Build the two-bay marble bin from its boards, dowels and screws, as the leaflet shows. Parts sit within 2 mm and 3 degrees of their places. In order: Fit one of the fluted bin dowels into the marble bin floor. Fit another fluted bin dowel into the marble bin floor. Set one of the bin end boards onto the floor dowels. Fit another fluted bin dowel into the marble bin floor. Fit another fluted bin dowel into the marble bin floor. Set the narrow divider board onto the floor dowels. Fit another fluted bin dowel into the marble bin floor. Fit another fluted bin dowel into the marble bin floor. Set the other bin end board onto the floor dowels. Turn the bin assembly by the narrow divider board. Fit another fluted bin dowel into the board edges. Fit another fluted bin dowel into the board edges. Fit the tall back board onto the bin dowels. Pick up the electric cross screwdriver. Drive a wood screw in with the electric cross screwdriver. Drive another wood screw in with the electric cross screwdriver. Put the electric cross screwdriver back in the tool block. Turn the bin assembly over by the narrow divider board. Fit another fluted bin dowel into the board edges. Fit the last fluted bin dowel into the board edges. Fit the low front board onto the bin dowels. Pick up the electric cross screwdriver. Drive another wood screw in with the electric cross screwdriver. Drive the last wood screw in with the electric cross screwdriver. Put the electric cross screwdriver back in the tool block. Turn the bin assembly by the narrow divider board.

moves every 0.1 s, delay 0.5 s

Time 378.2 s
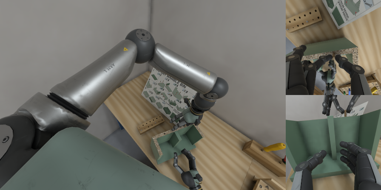C550 R556673280476499597597500524036t500472645i523525647m500526647r477526646e610614187 L562641311500600500600500506007t500514645i523422645m500490646r477422645e496538331

L496500500i500488491m500499500r500489492
L498502500i500492494
L499504499r500496497
L499504499
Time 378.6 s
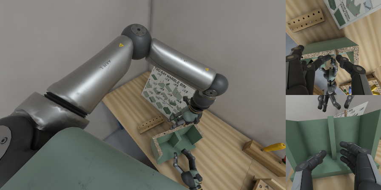C550 R556673280476499597597500524036t500472645i523525647m500526647r477526646e610614187 L559638311500600500600500506014t500517645i523413640m500485646r477412640e493537333

L498505499t500501500
L498506499
L498507499
L498508499t500502500
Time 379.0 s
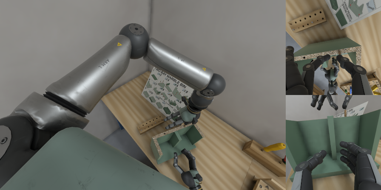C550 R556673280476499597597500524036t500472645i523525647m500526647r477526646e610614187 L558639311500600500600500506016t500517645i523398630m500484647r477400631e493537333

L498508499
L497508499t500503501
L497509498
L497510498t500504502
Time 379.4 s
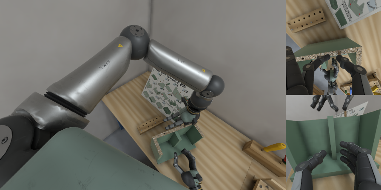C550 R556673280476499597597500524036t500472645i523525647m500526647r477526646e610614187 L558640311501600500600499506015t500516645i523398629m500484647r477397629e493538334

L498510498
L497511498
L497511498t500505503
L497510498
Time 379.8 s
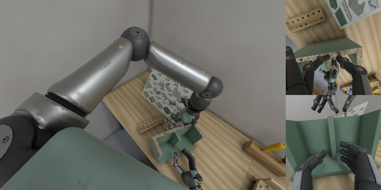C550 R556673280476499597597500524036t500472645i523525647m500526647r477526646e610614187 L558642311501600500600499506014t500516644i523398629m500484647r477398629e493539334

Lt500507504
L496510498
Lt500509505
L496508498t500511505m500498500
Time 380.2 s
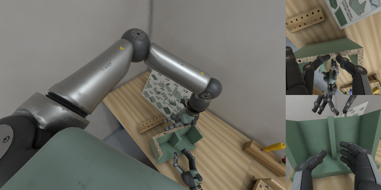C550 R556673280476499597597500524036t500472645i523525647m500526647r477526646e610614187 L559643312502600500600498507014t500515643i523398629m500484647r477398629e494540334

L495496498t500512505
L492485499t500512505
L476490504t500507502
L456503509t500498499
L446517511t500495497
L445523511t500494497
L448525511e461510514
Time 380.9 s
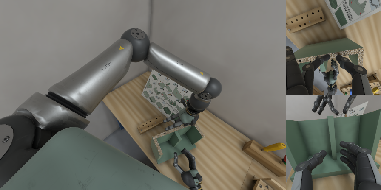C550 R556673280476499597597501524036t500472645i523525647m500526647r477526646e610614187 L558642311501600500600499506021t500522647i523398629m500483647r477398629e493538334

L449526511
L449525510
L449525510
L448525511
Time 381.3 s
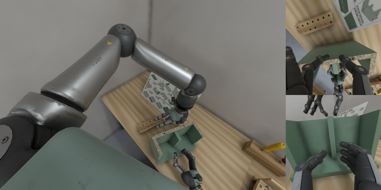C550 R556673280476499597597500524036t500472645i523525647m500526647r477526646e610614187 L540644315500600500600500506023t500522646i523398629m500482647r477398629e476541342

L449525511
L456526509
L464527507e465523497
L478523504e478522497
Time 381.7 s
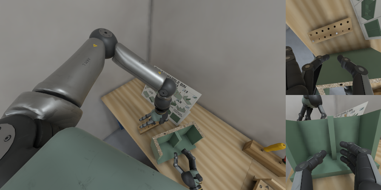C550 R556673280476499597597500524036t500472645i523525647m500526647r477526646e610614186 L521654320500600500600500506020t500520645i523398629m500482647r477398629e462544346

L491518501
L499509500
hold
hold
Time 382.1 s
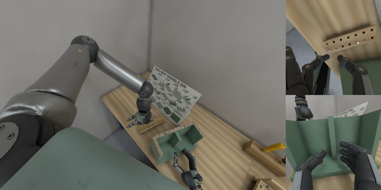C550 R556673280476499597597500524036t500472645i523525647m500526647r477526646e611614186 L499667326500600500600500506020t500519645i523398629m500482647r477398629e440554347

hold
hold
hold
hold
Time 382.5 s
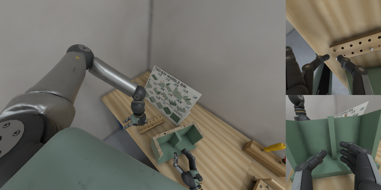C550 R556673280476499597597500524036t500472645i523525647m500526647r477526646e610614186 L495674327500600500600500506020t500519645i523398629m500482647r477398629e438558347

hold
L501499499
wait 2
L499500500
L499503500
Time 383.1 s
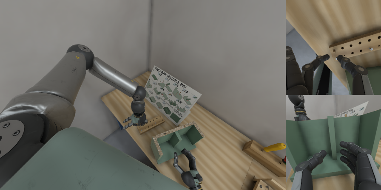C550 R556673280476499597597500524036t500472645i523525647m500526647r477526646e610614186 L495674327500600500600500506020t500519645i523398629m500482647r477398629e438558347

L499507500
L499511500
L499512500500500499500
L499511500
L499510500
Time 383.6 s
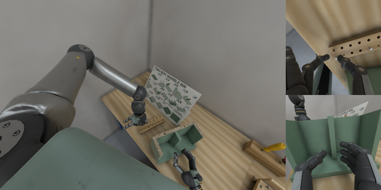C550 R556673280476499597597500524036t500472645i523525647m500526647r477526646e610614186 L495674327500600500600500506020t500519645i523398629m500482647r477398629e438558347

L500507500
L500504499
L499503499
L499501499
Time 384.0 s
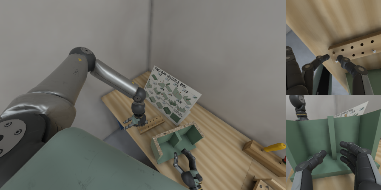C550 R556673280476499597597500524036t500472645i523525647m500526647r477526646e610614186 L495679327500600500600500506020t500519645i523398629m500482647r477398629e438561346

hold
hold
hold
L500499499499501500500t500497500m500503500
